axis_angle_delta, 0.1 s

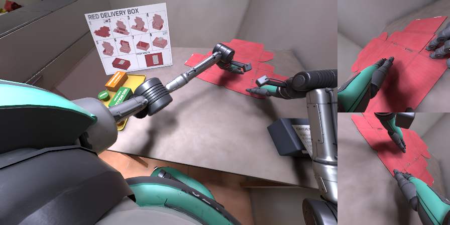R 559 -136 826, -17 -4 -98, 95 24 -17, 31, tips 56 104 74, 27 142 99, 4 157 97, -17 145 98, -40 122 87. L 698 21 807, 0 0 -100, -93 37 0, 31, tips 56 -104 74, 27 -143 97, 4 -156 98, -17 -145 97, -40 -123 85. Base. Head 29 49. Camera 130 38 1255, 46 32 -83, 47 -88 -7

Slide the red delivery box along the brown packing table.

right position: 0.1 0.0 -0.6; rotation: -0.18 0.98 0.03 1.7; gripper: 2.9; thumb: 0.0 0.0 0.0; index: 0.1 0.3 -0.6; middle: 0.0 -0.5 0.6; ring: 0.0 0.0 0.0; little: 0.0 0.2 -0.3
left position: -0.1 0.1 -0.8; rotation: 0.30 0.95 -0.01 2.2; gripper: 1.6; thumb: 0.0 0.0 -0.1; index: 0.0 0.0 0.1; middle: 0.0 0.8 0.9; ring: -0.1 0.1 0.1; little: 0.0 0.0 0.0
base: 0.0 0.0 0.0
head: -0.1 0.0
